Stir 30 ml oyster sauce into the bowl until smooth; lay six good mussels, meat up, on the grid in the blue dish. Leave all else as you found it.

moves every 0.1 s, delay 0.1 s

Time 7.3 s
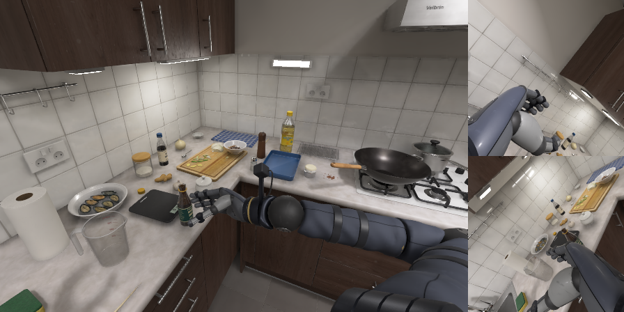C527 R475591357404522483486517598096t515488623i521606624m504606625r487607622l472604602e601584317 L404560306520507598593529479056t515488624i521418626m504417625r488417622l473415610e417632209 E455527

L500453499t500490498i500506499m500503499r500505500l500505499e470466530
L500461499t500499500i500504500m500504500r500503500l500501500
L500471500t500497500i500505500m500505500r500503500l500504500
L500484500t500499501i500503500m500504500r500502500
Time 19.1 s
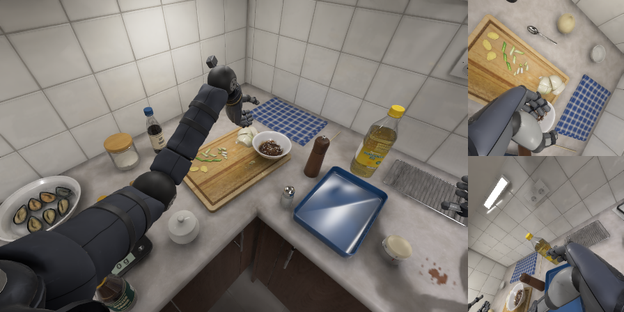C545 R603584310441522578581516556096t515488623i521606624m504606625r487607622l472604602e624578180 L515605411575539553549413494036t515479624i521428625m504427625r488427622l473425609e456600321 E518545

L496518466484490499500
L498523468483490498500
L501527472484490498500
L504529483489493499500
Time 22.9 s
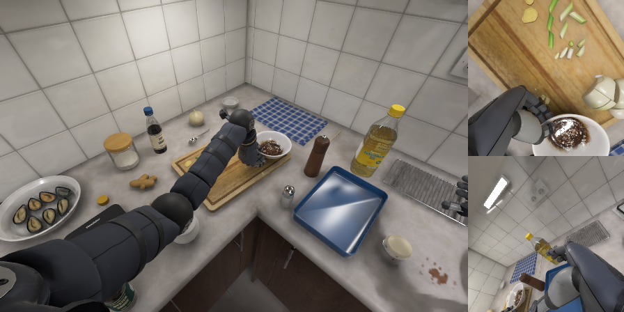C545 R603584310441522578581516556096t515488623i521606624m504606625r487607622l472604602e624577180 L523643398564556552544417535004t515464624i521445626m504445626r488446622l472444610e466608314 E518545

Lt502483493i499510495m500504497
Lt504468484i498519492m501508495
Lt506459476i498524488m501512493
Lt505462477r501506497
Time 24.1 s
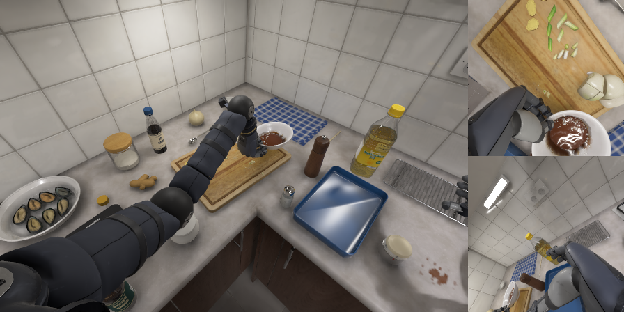C545 R603584310441522578581517556096t515488623i521606624m504606625r487607622l472604602e624577180 L522631398566556549545417534000t516460623i522445626m502448625r488454620l473450610e465605316 E518545

L488471500500517499500e486486513
L488471500501518499500e481483515
L488471499501518500500e477480517
L488471499500517500500e478477517
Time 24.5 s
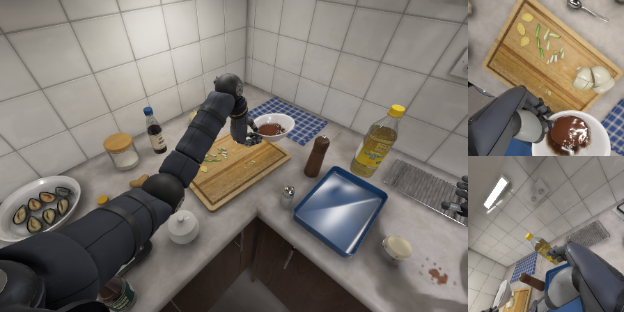C545 R603584310441522578581517556096t515488623i521606624m504606625r487607622l472604602e624577180 L518618397576556532552417522000t516460623i522446626m502448625r488454620l473450610e460599321 E518545

L488472500500517499500e484478514
L489472500500517499500e490479511
L490475499500515499500
L492480500500512499500
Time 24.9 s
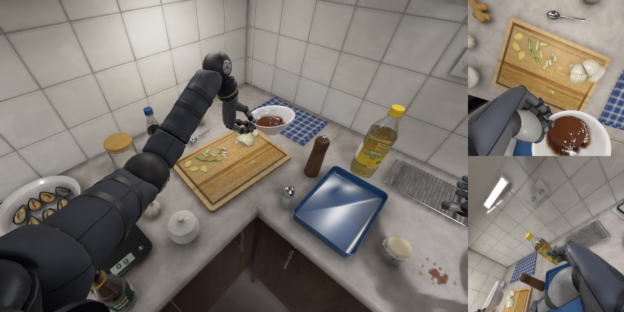C545 R603584310441522578581516556096t515488623i521606624m504606625r487607622l472604602e624577180 L513606396582556512556417509000t516460623i522446626m502448625r488454620l473450610e453590328 E518545

L495487500500508499500
Lt503464478i497528485m503512493r500501500
hold
hold
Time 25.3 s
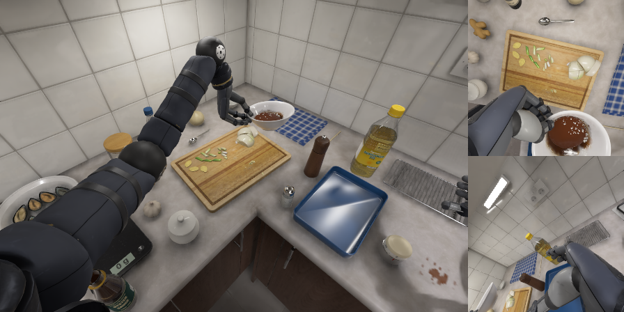C545 R603584310441522578581516556096t515488623i521606624m504606625r487607622l472604602e624577180 L511601396583556502556417502000t516460623i522446626m504447625r488454621l473450610e452585330 E518545

Lt503463478i497526486m497512494r500501500
hold
B498500505
B493500515
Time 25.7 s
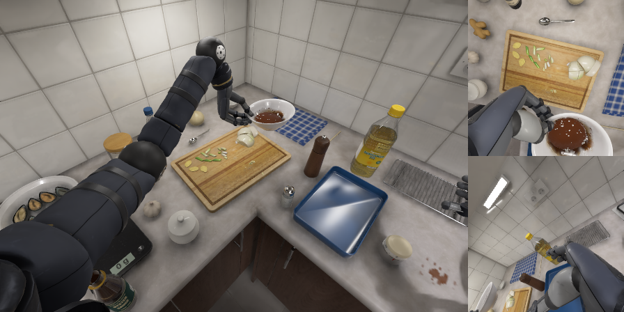C545 R603584310441522578581516556096t515488623i521606624m504606625r487607622l472604602e624577180 L511601396583556502556417502000t515461623i521447626m505447625r487453622l473450610e452585330 E518545

B488500527
L496497498 B483499539
R497498498 L495497498501500498500 B478499550
R497499499 B473499558
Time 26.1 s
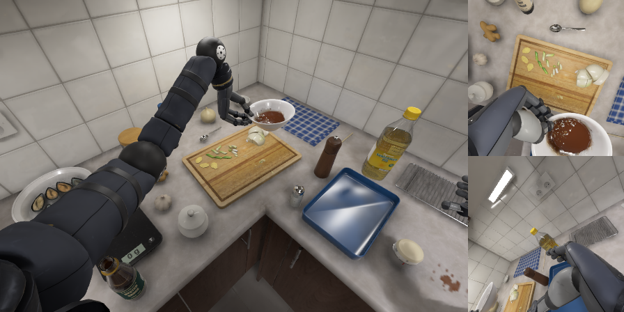C545 R603584310441522578581517556096t515488623i521606624m504606625r487607622l472604602e624577179 L511601396582557502557418502000t515461623i521447626m504447625r487453622l473450610e452585329 E518545

R498499499 B470498565
B468498573
R500499499 L499498498t505462478m501512494r501502498 B466497577
B464497579
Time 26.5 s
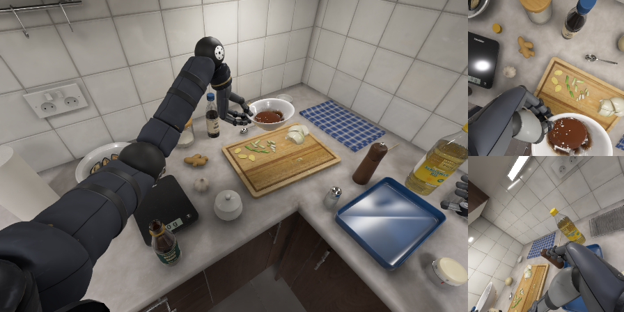C545 R603584310441522578581517556096t515488623i521606624m504606625r487607622l472604602e624577180 L511601396583556503556417501000t515461623i521447626m504447625r487453622l473450610e451585329 E518545

R499499499 B463497580
Lr501504499 B463497579
L500498498 B464497578
B466497574
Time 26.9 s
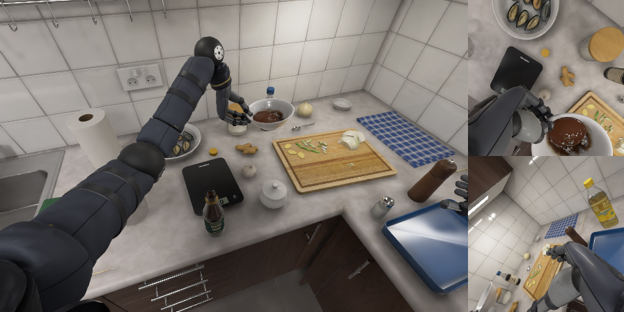C545 R603584310441523578581516556096t515488623i521606624m504606625r487607622l472604602e625577180 L511601396583556502556417501000t515461623i521447626m504447625r487453621l473450610e452585329 E518545

Lr501501499 B469498567
B472498559
L502499500 B476498552
L502499500r500503498 B480499543
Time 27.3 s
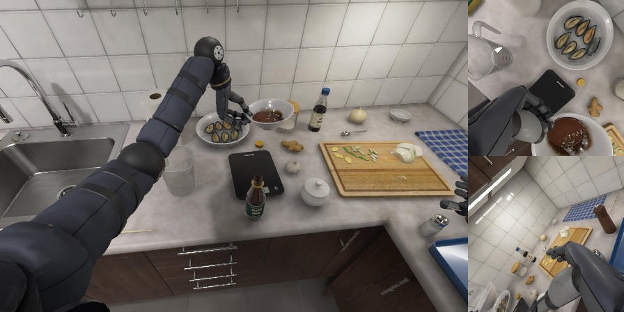C545 R603584310441522578581516556096t515488623i521606624m504606625r487607622l472604602e625578180 L510601396583556502556417501000t515461623i521447626m504448625r488453621l473450610e452586330 E518545

R501500499 L502499500 B485499531
B490499521
R502501500 L502500500 B496499511
R502501500 L503500501
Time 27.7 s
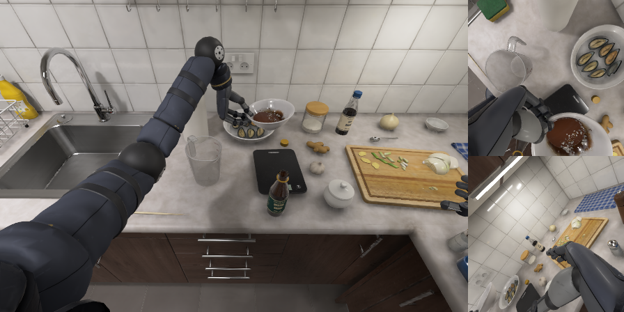C545 R603584310441522578581516556096t515488623i521606624m504606625r487607622l472604602e625578180 L511600396583556503556417501000t515461623i521447626m504448625r487453621l473450610e452586330 E518545

hold
R501500500
hold
L498498498
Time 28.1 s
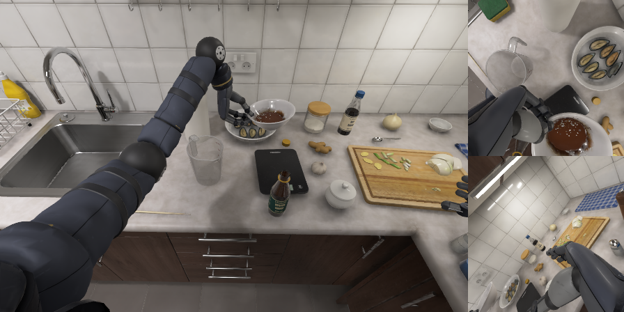C545 R603584310441522578581517556096t515488623i521606624m504606625r487607622l472604602e624578179 L511601396583556502556417501000t515461623i521447626m504448625r487453621l473450610e452585329 E518545

hold
hold
L500499500
hold
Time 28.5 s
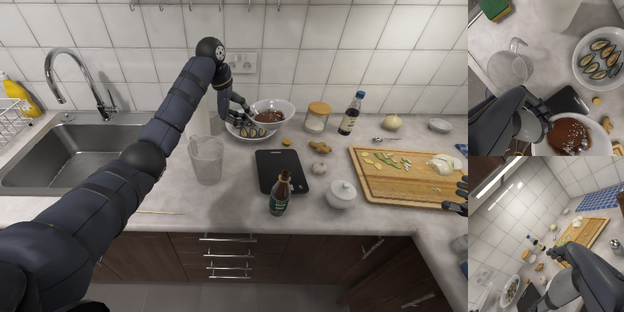C545 R603584310441522578581516556096t515488623i521606624m504606625r487607622l472604602e624577180 L511601396583556502556417501000t515461623i521447626m504448625r487453621l473450610e452585330 E518545

hold
B500500500
hold
hold
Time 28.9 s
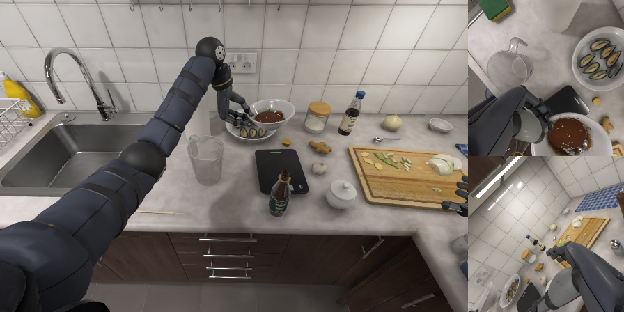C545 R603584310441522578581516556096t515488623i521606624m504606625r487607622l472604602e624577180 L511601396583556502556417501000t515461623i521447626m504448625r487453621l473450610e452585330 E518545

hold
hold
R490509502t500502501i500498501m500497500r500498500l500498501 L505508495500495500500
R478519506t500510501i500490501m500489500r500489500l500492504 L510518491500490502500
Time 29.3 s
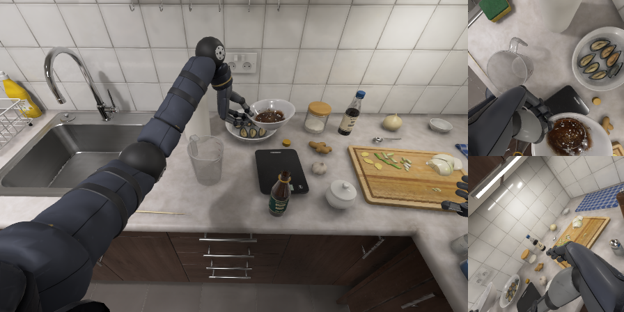C545 R603584310441522578581517556096t515488623i521606624m504606625r487607622l472604602e624577180 L511601396583556502556417501000t515461623i521447626m504448625r487453621l473450610e452585330 E518545

R469527509t500510503i500495502m500497501r500494500l500496502 L516528487501486503500
R465531510t500504500i500497500m500498500r500498500l500501500 L519531486501483504500
R461534511t500502500i500499500m500499500r500497500l500500501 L521534485500482504500e505520488
R459534511t501520501i500488501m500492499l500497502 L520534485501483504500e505516490
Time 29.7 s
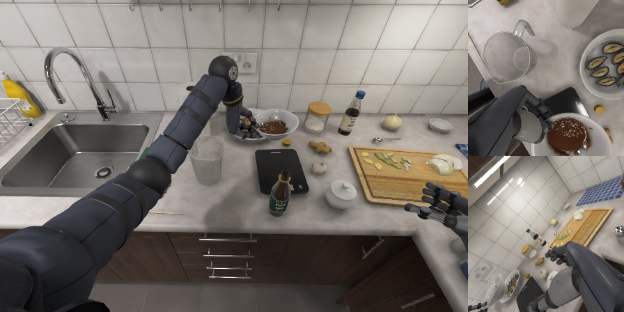C545 R592595313442522578581516556090t515496625i521601626m504601626r487600622l472600605e621592186 L517612392578560519559420512000t515461623i521447625m504448625r487453621l473450610e454595325 E518545

R459534511t501539499i500483501m500488500 L517537486501484504500e508518488
R459534511t500494498i500507498m500498500 L515538488500486503500t506462477m501512493r501502500e511518487
R460535511t499484498i500508498m500502500 L510534493500491501500e508514489
R460534512 L505527496501495500500e503511492
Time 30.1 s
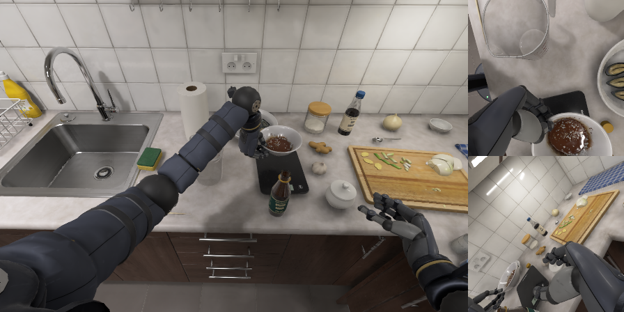C545 R575609319442522578581516556053t516521626i521586628m504591625r488596622l472597606e607614193 L525628387567565536560424526000t515461623i521447626m504448625r487453621l473450610e458602320 E518545

R460534512 L501515498501498500500
R460533513i500500499 L499505499
R461532515
R464529517e459518514
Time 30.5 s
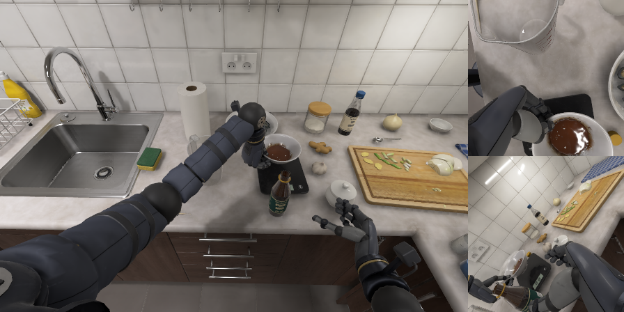C545 R558624325441522578581516556082t515498625i521595626m504595625r488596622l472597606e587628198 L526636386565565539559424528000t516461623i522447626m505448625r488453622l473450610e459605318 E518545

R471522517e470513515 L500498499
R480514515
R490507509
hold
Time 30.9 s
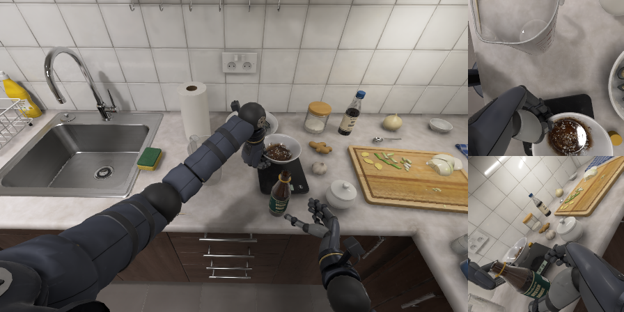C545 R545633332441522578581516556082t515498625i521595625m504595625r488596622l472597606e573634204 L526636386565565539559424528000t516461623i522447626m505447625r488453622l473450610e459605318 E518545

hold
hold
hold
hold
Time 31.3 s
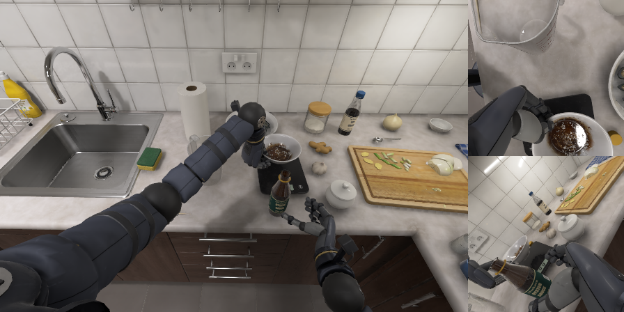C545 R544634333441522578581517556082t515498625i521595625m504595625r488596622l472597606e572634205 L526636386565565539559424528000t516461623i522447626m505447625r488453622l473450610e459605318 E518545

hold
R501500499
hold
hold
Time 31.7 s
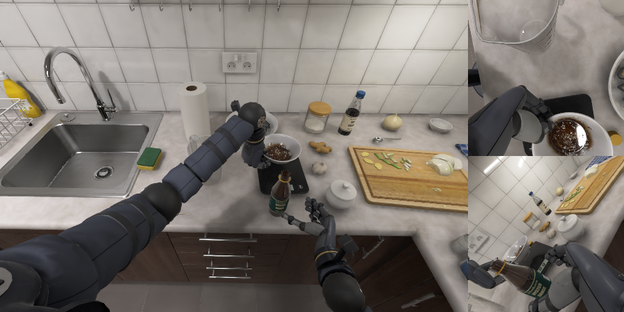C545 R545634333441522578581516556082t515498625i521595625m504595625r488596622l472597606e572634205 L526636386565565539559424528000t516461623i522447626m505447625r488453622l473450610e459605318 E518545

hold
R493501509 L502508498499500498500
R487504518 L504517496498500497500
R483506524 L503519497498500497500
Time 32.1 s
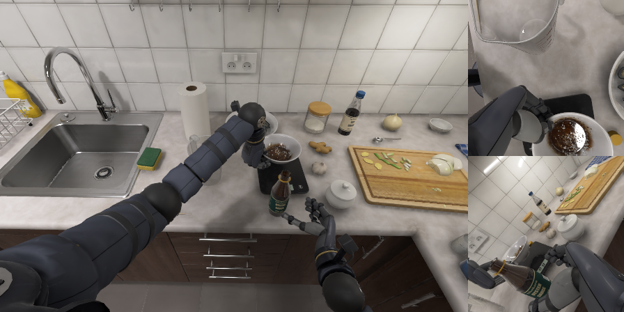C545 R544634334441522578581517556082t515498625i521595625m504595625r488596622l472597606e571634206 L526637386565565539559424528000t516461623i521447626m505448625r488453621l473450610e459605318 E518545

R482507524 L500513499
R483508521 L500506499
R486510516e486502516
R490511512e489501512
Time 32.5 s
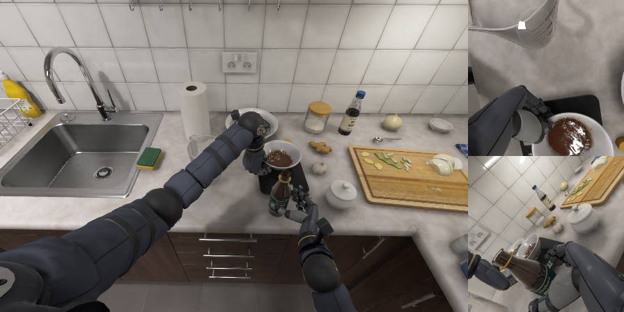C545 R537637344441522578581516556082t515498625i521595625m504595625r488596622l472597606e563636215 L527643385567565537557424530000t516461623i521447625m505448625r488453622l473450610e460607315 E518545

R493510510e490500509
R496506506e494500505
hold
hold
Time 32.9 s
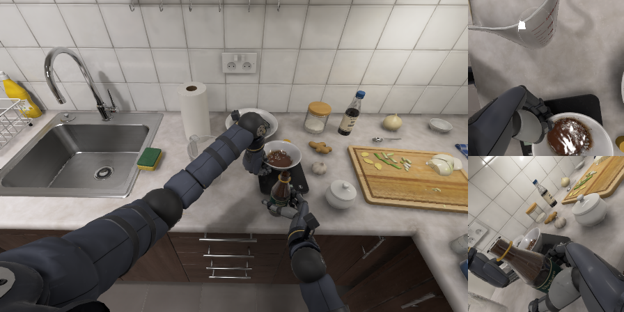C545 R533641348441522578581517556082t515498625i521595625m504595625r488596622l472597606e559637219 L527643385566565538557424530000t516461623i521447625m505448625r488453622l473450610e459607316 E518545

hold
Lt506463478i497526485
Rt500504500i500494500m500495500r500495500l501497501 L500500500500500500500t504472487i498519491m500508496r500501499
Lt501491497i499506498m500502499r500501500
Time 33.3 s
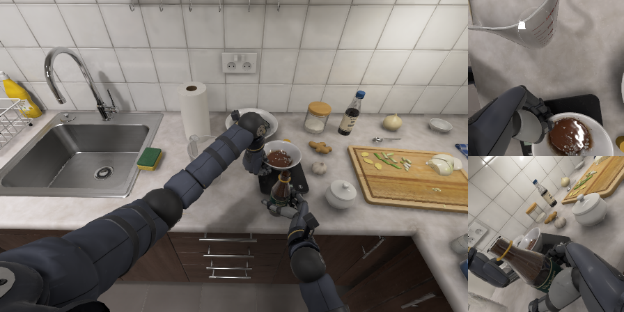C545 R533641348441522578581517556082t515498625i521595625m504595625r488596622l472597606e559637219 L527643385567565538557424530000t516461623i521447625m505448625r488453622l473450610e459607316 E518545

Ri500494500m500495500r500495500 Lt500501500i500499500m500499500r500499500l500499500
Rt500503500i500494500m500495500r500495500l500494502 Lt500502500i501498500m500497500r500498500l500497500
Rt500503500i500494500m500495500r500495500l500490502 L499500500t501502499i501496500m500496500r500496500l500496500
Rt500503500i500494500m500495500r500495500 Lt500503499i500495500m500495500r500496499l500495500
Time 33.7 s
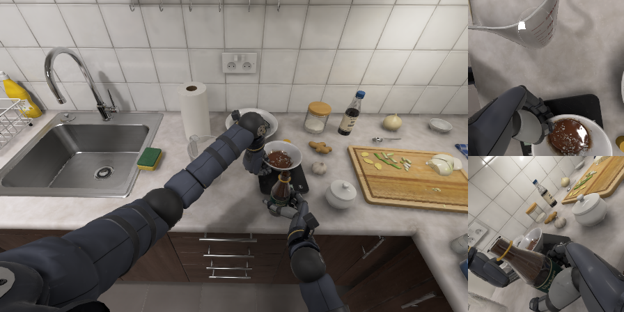C545 R533641349441522578581517556071t515502625i521588625m504589625r488590622l473593608e559637220 L527643385566565537557424530003t515464624i521446626m505446625r488452622l473449609e460607316 E518545

Rt500503500i500494500m500495500r500495500l500494500 Lt500513500i500486500m500487501r500483500l500481500
Rt500503500i500495500m500495500r500495500l500501500 Lt500516501i499484500m500485501r500481500l499481500
Rt500503500i500495500m500495500r500499500 Lt500511501m499488500l500484500
Rt500503500i500495500m500495500r500501500l500502500 Lr500490500l500492499
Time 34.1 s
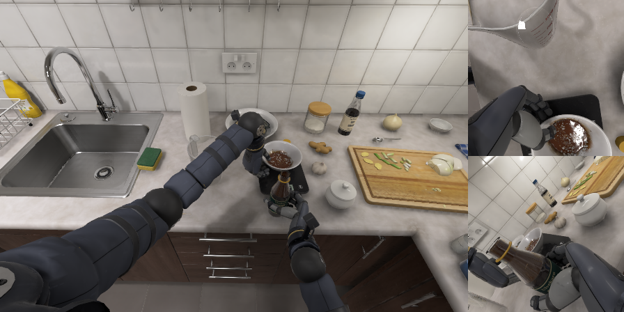C545 R533641348441522578581516556061t515506625i521580625m504583625r488584622l473584609e559637219 L527643385567565538557424530025t515474624i521433626m505434626r487437622l472433610e460607316 E518545

Rt500504500i500495500m500495500
Rt500504500i500495500m499500500 Lm500499500
Rt500504500i500501500m500501500
Rt500505500i500501500
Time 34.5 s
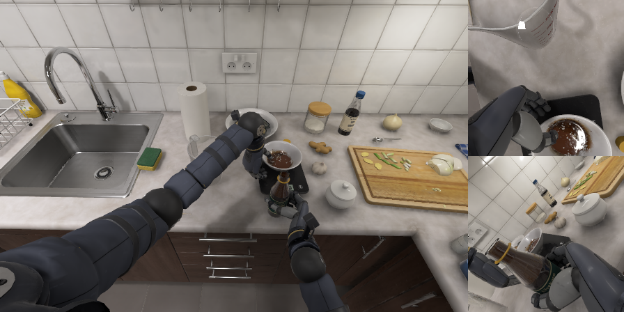C545 R533641348441522578581516556052t515510625i521575625m504579625r488585622l473586609e559637219 L527643385567565538557424530036t515479624i521427626m504428625r487428622l472425609e460607316 E518545

hold
Rt500501500i500499500m500499500
Rt501518498i500490499m500494499r500498500l500499500
Rt503534491i500481496m500490498r500495500l500498501
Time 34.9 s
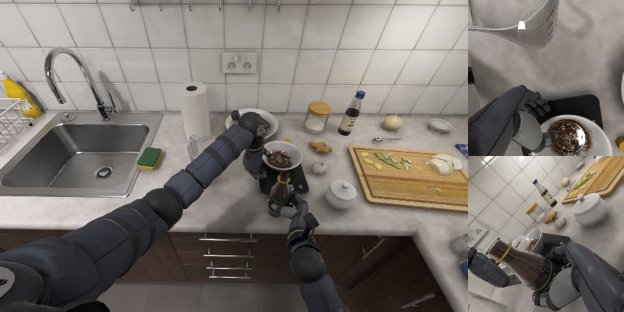C545 R533641349441522578581516556050t515513625i521576625m504580625r488585622l473586609e559637220 L527643385567565538557424530036t515479624i521427626m504428625r487427622l472425609e460607316 E518545

Rt504544486i499477494m500487497r500494500l500497501
Rt504540486i499477493r500494499
Rt503541485i499473492m500482496r500493499l500499500
hold
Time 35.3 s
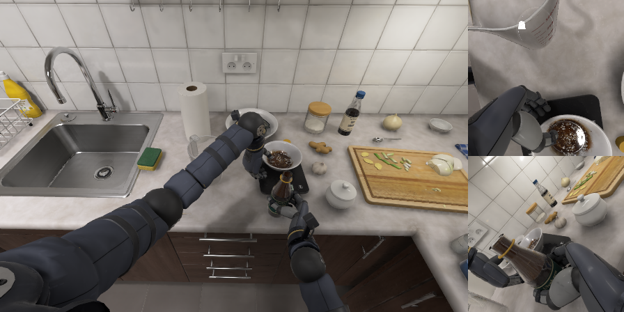C545 R533641349441522578581516556043t516519624i521575625m504579625r487583622l473584610e559637220 L527643385567565538557424530036t515479624i521427626m504428625r487427622l472425609e460607316 E518545

R500500500
R500495500
R500488500
R501476500
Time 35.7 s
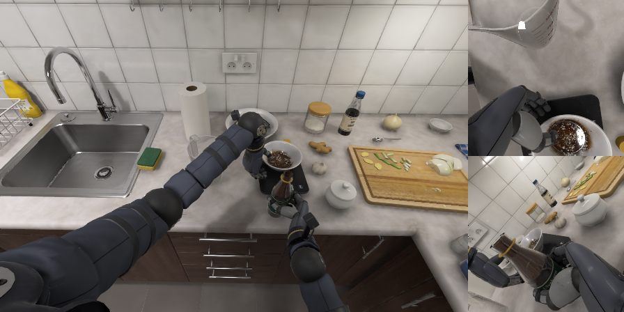C545 R533641348442523578581517556042t516519624i521574625m503578626r487582621l473583610e559637220 L527643385567565538557424530036t515479624i521427626m504428625r487427622l472425609e460607316 E518545

R502468501e513498510 L499497499
R507462505501501500500e528495520 L495488497501500498500
R514459511501502500500e539491529 L492480495502500495500
R522457516500503500500e535489533 L491475494503501494500
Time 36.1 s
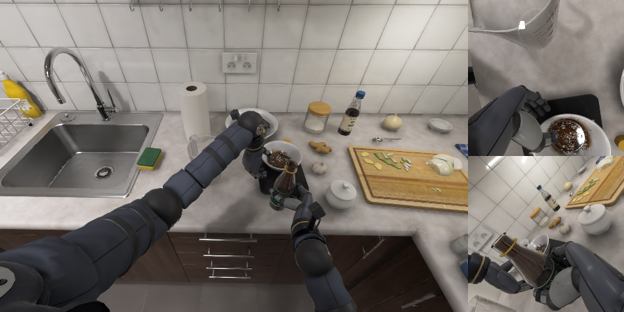C545 R535629349442522578581516556042t516519624i521574625m503579626r487582621l473583610e565636224 L526641385567564538556423530036t515479624i521427626m504428625r487427622l472425609e458607316 E518545

R527458520500503500500e525489533 L495472494503503495500
R531459522500504500500t501540485m502483495r501494499e519488532 L507469494504507497500
R533463524500505500500e517486531 L520467494506512500500
R537468526500505500500 L527469495507515502500
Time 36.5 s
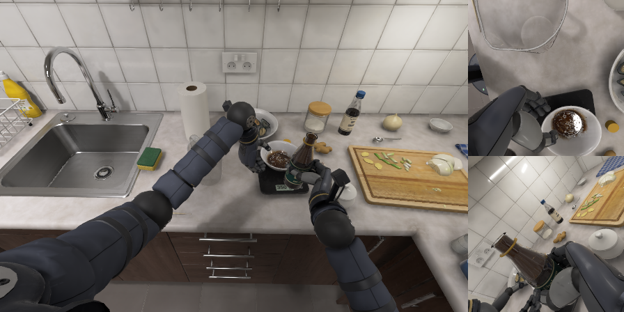C545 R546612357446522581584517552042t516519624i521574625m503579626r487582621l473583610e577631237 L526629382573557537552418523036t515479624i521427626m504428625r487427622l472425609e454608315 E518545

R540476528500505500500 L527473495507517503500
R542485530500506500500 L521478494507517504500
R542493531500506500500e512486522 L512481493507516504500
R541503531500506499500e510487518 L503484492507517503500e494491508
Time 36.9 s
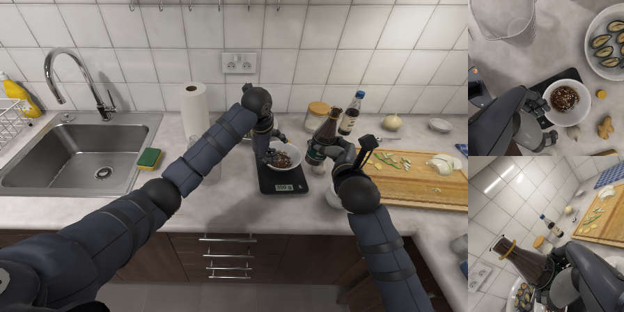C545 R562602370452522585588517545042t514518624i521573625m504578625r487583621l473584610e583625249 L536618380578557525559419502036t515479624i521427626m504428625r487427622l472425609e459602320 E518545

R541512530500506499500e506489515 L496488491507517503500e484491509
R538520527500506500500e502492513 L491492489507517504500e477492508
R534523525500506500500e500493512 L487496487506516504500e476497504
R527522520500504500500t504541485 L484500483506516503500e475503499
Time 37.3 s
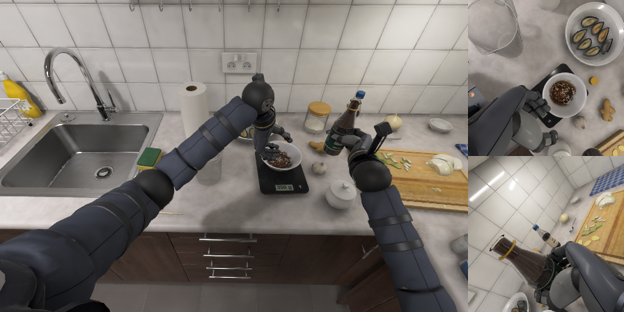C545 R580606383459522589591517538042t514518624i521573625m504578625r487583621l473584610e586620256 L536613376579560512561423479036t515479624i521427626m504428625r487427622l472425609e453598323 E518545

R519517513500503500500 L483505479506517503500
R509509505 L481509476507517503500
L480512473507517503500
R499499499 L479515470506517503500
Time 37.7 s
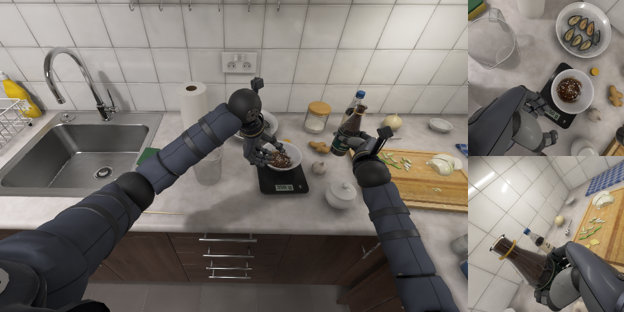C545 R589614389463522590593517534042t514518624i521573625m504578625r487583621l473584610e585618259 L528615367578563498556429457036t515479624i521427626m504428625r487427622l472425609e442601321 E518545

L480516471505515503500
L484515475504512503500
L488511481504509502500
L494506489502505501500
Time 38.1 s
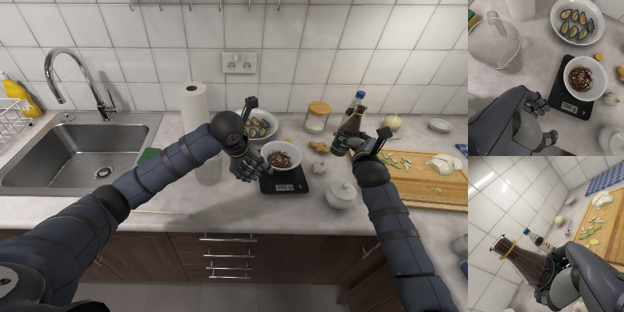C545 R589614390463522591593517533042t514518624i521573625m504578625r487583621l473584610e586618260 L521621355573567487548436440036t515479624i521427626m504428625r487427622l472425609e430605316 E518545

Rt505541485m500483495 L498502496500502500500
hold
hold
hold
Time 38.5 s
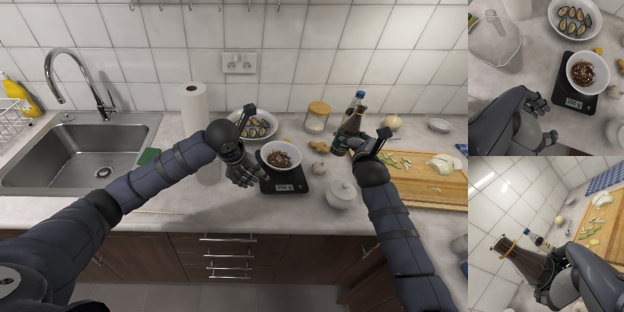C545 R589614390464522591593517533042t515518624i521573625m504578625r487582621l473584610e585618259 L519623352572568485546437437036t515479624i521427626m504428625r487427622l472425609e427606314 E518545

hold
R499498499
R499497499 L499499499
hold
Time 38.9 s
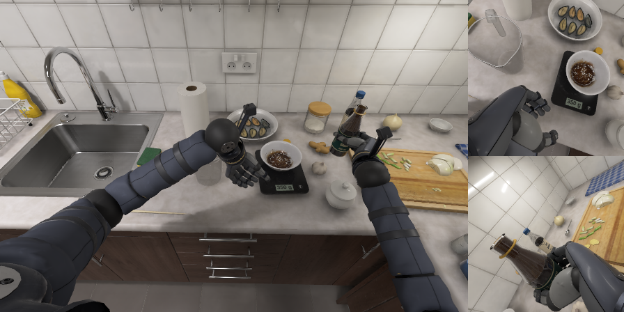C545 R589614390464522591593517533042t515518624i521573625m504578625r487582621l473584610e585618259 L519623352572568485546437437036t515479624i521427626m504428625r487427622l472425609e427606314 E518545

hold
hold
R496500500498499495500
R491502502497498490500
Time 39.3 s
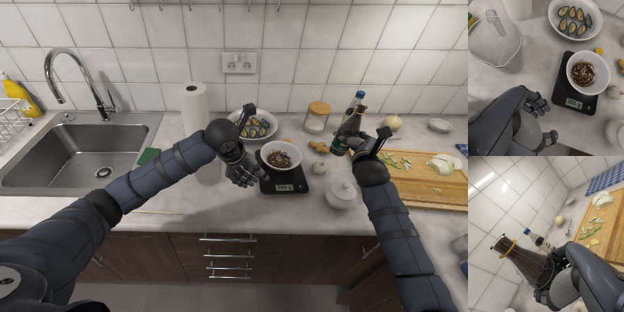C545 R589614390463522591593517533042t515518624i521573625m504578625r487582621l473584610e585618259 L519623352572568485546437437036t515479624i521427626m504428625r487427622l472425609e427606314 E518545

R487503503496497486500
R485503503495496484500
R485503503494495483500
R486503503494495483500
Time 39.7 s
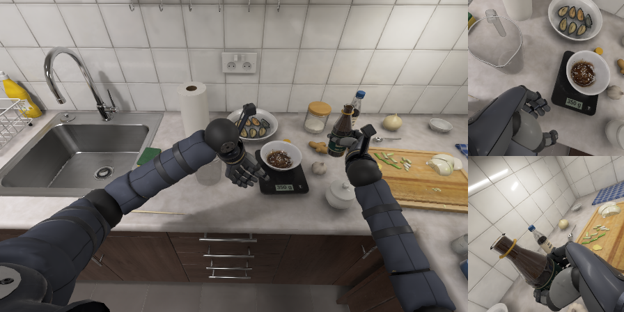C545 R584616391465534587593502537042t515518624i521573625m504578625r487582621l473584610e585617261 L519623352572568485546437437036t515479624i521427626m504428625r487427622l472425609e427606314 E518545

R489503502495495483500
R491503501495495482500e507493504
R494504499495495482500e510492503
R495503498495495483500e510493502
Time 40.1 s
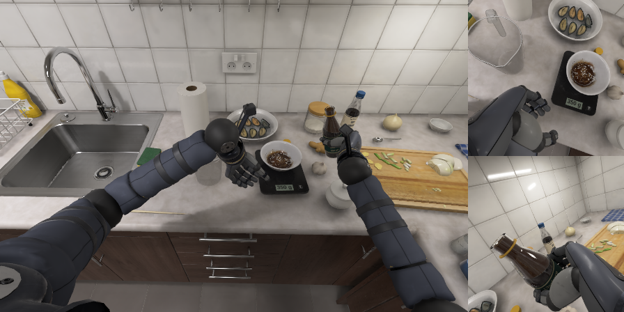C545 R579619392469549582588481544042t515518624i521573625m504578625r487582621l473584610e587615263 L519623352572568485546437437036t515479624i521427626m504428625r487427622l472425609e427606314 E518545

R496506497495495483500e508494501
R494507498495495483500e506495502
R494508498495495483500e505495503
R492508499495494483500e504495503
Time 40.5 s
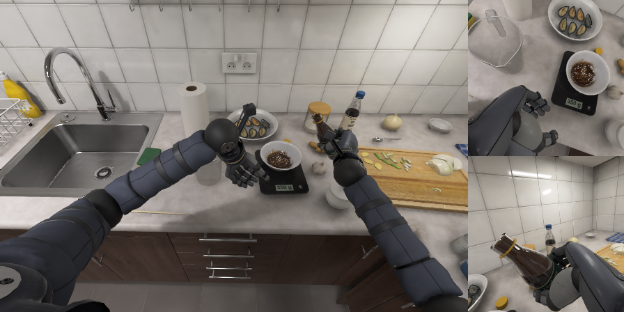C545 R577622391478562576577464552042t515518624i521573625m504578625r487582621l473584610e590612264 L519623352572568485546437437036t515479624i521427626m504428625r487427622l472425609e427606314 E518545

R493508499495494482500e503494504
R493507500495495482500t502541486r501494500e502494505
R494508500495495483500e502494506
R493508501495495483500e501494506
